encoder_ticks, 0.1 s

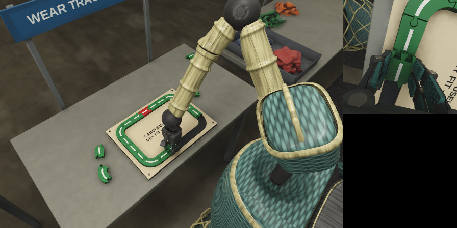R joints 142 10 32 133 -60 -30 -7, 500 -47 51, 0 0 -100, 99 -10 0, 43. Torso joints 635. Base. Camera 83 425 1090, 42 -47 -78, -75 -67 0
3659,2160,2408,3564,1361,1702,1974,43,635,0,0,2048

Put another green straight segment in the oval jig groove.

3654,2150,2400,3564,1351,1715,1981,34,635,0,0,2048
